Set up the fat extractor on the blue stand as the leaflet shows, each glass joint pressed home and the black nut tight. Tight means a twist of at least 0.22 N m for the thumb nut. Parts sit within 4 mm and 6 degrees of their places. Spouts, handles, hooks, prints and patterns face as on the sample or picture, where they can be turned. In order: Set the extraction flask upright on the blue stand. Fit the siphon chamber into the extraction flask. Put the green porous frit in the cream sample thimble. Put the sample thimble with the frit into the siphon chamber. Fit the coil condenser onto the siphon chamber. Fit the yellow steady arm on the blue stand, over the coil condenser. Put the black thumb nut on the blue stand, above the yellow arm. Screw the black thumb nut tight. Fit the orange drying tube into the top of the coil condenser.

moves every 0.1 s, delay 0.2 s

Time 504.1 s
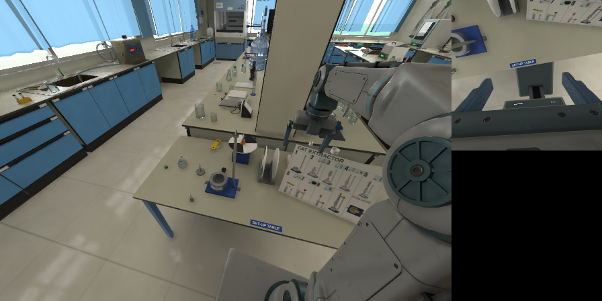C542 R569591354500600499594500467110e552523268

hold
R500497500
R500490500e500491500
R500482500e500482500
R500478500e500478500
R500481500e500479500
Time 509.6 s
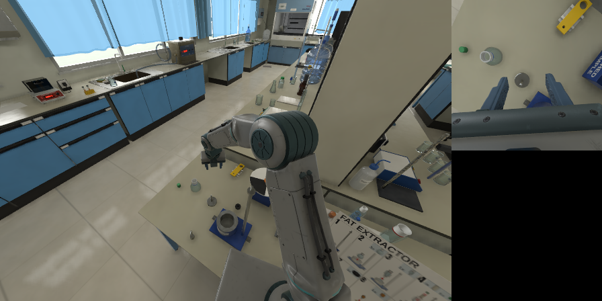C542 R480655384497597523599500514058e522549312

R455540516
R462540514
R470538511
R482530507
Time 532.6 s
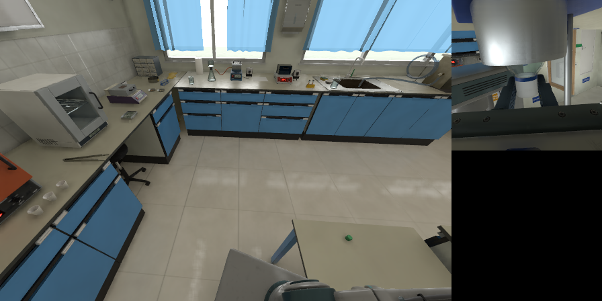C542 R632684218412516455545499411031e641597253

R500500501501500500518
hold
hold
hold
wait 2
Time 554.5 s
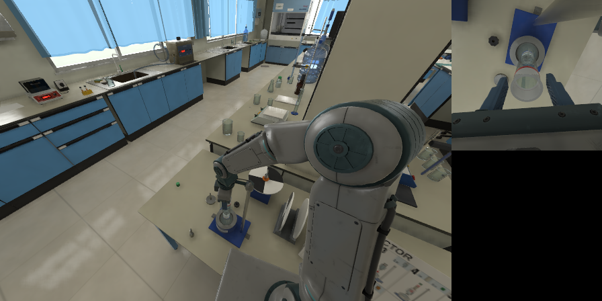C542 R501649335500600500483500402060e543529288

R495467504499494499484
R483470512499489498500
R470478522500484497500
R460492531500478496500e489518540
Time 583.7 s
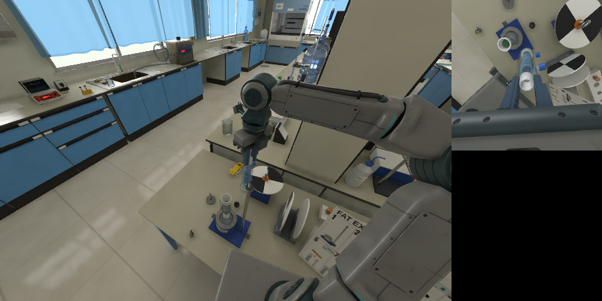C542 R512593337500600499574501567021e588541293

R480505494500493501500
R491503497500497501500
R498501500500499500500
R500499500
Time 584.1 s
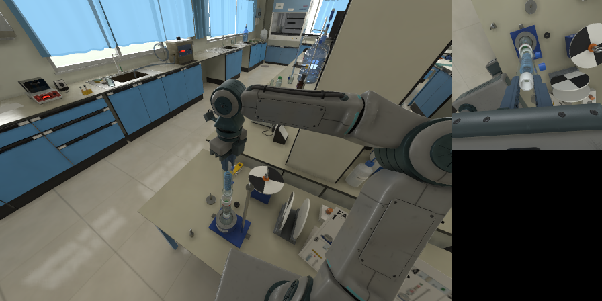C542 R501595334499600500565500576021e581541297

hold
hold
hold
R501507501
R502515501
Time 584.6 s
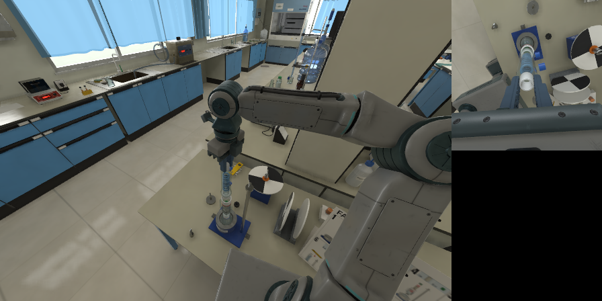C542 R501595334500600500565500576021e581541297

R502518501
R501517500
R500516500
R500514500
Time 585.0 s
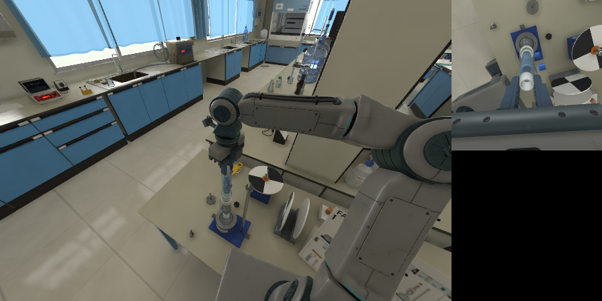C542 R502602335500600500565500576021e582542298

R500511500
R500508500e502504505
R500510500
R500512501
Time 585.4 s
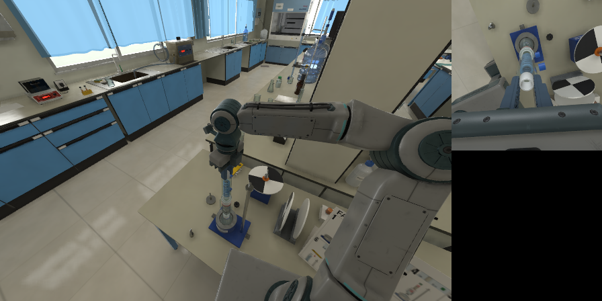C542 R502606335499600500565500576021e582543300

R501512500
hold
hold
hold
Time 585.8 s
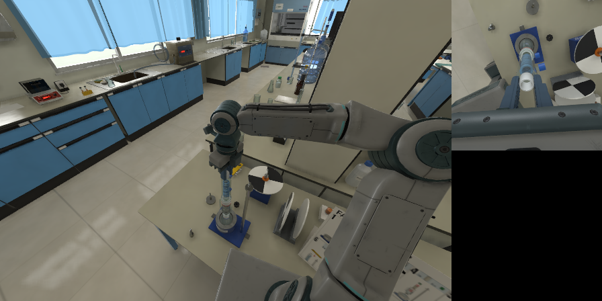C542 R501607335499600501566500575021e582543300

R501505500
R501500500
R501499499
R500499499499500500515
hold
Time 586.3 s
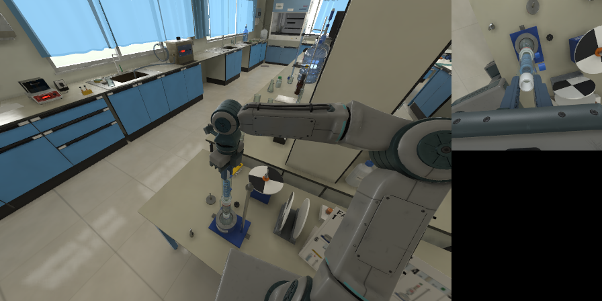C542 R502607335499600500565500576021e583543300

R500500500500500500500
hold
hold
hold
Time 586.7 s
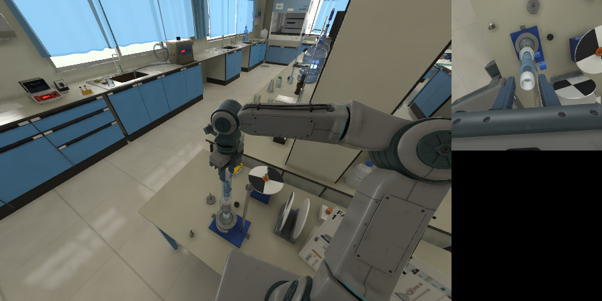C542 R502607335499600500565500576036e583543300

R499501501
R499501502500500500478
R499501502
hold
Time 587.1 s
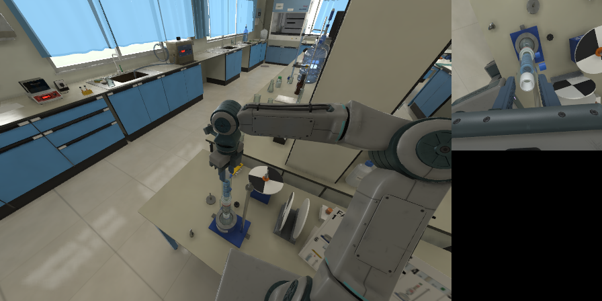C542 R502607335499600500565500576021e582543300

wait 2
R500500500500502500492
R500500500500504500500
hold
R500500500500501500515
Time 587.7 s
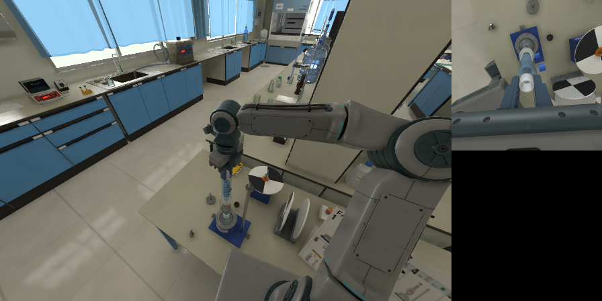C542 R501607335499600500567501574021e582543300

hold
hold
hold
hold
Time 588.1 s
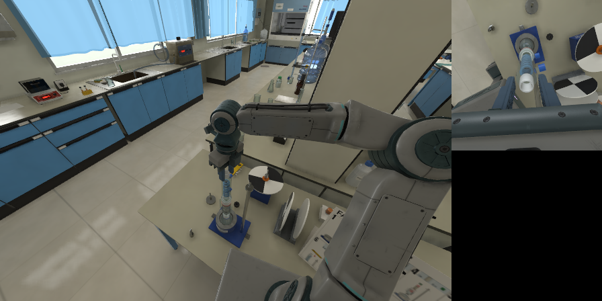C542 R501607335499600500568501573036e582543300

hold
R500492500
R500482500500500500526
R501474503500502500500
R502472511500504500500e496497498
R505481527501507500500e494502506
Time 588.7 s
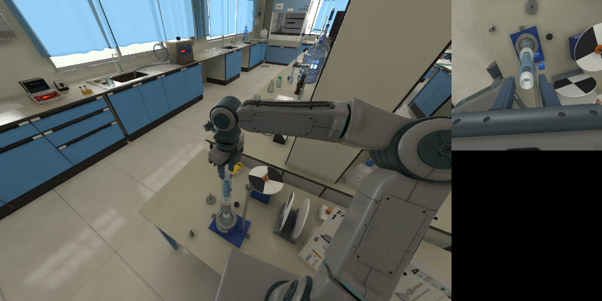C542 R501602335499600500568501573061e581541298

R507494543501510501500e493506513
R509510552501512501500e492510519
R509522555502515501500e493513523
R509531554502517501500e494516525
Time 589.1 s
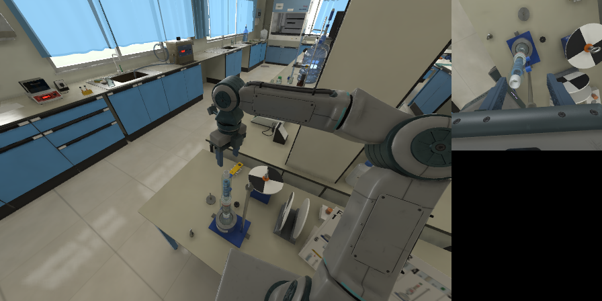C542 R503596349498600501577501564062e578543303

R509536552502518501500e494518525
R509541549503519501500e494520524
R508544546503520501500e494521523
R507546544503520501500e493523523
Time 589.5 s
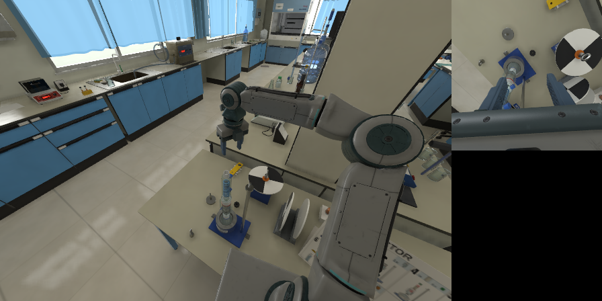C542 R507610372498600503590501543062e575551314

R507547542503521501500e493524523
R507549540504521501500e492525523
R507551539504521500500e490526523
R507552537503521500500e488529523
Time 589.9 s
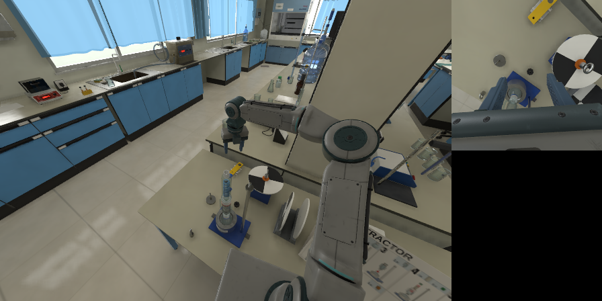C542 R511632392499600508599501510062e572562324

R507553536503521500500e487531522
R506553535503521500500e485533521
R506554533503520500500e483536521
R506556532503519500500e482539520
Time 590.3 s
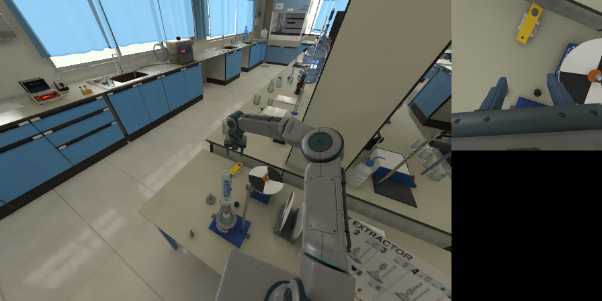C542 R513652406502599511599500483062e565575334

R506556531503519500500e480541518
R505556529503518499500e477545517
R505556527503516499500e477549515
R504553524502513499500
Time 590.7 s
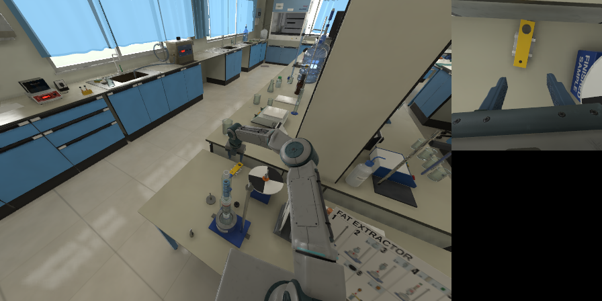C542 R516678421507599513588500453062e557593342

R504547520502511500500
R502535514502508500500
R501523508501505500500
R501511503
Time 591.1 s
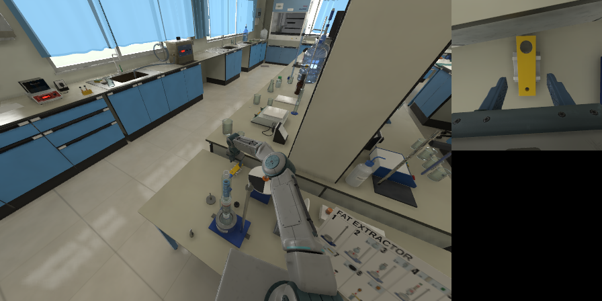C542 R518697429510599513580500440062e547612345

hold
R500500500
hold
R500502500
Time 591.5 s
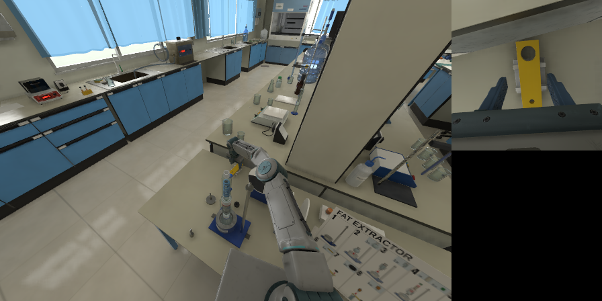C542 R518701430510599514578500438062e545615345

R502509498
R503516497
R502518498
R501515499
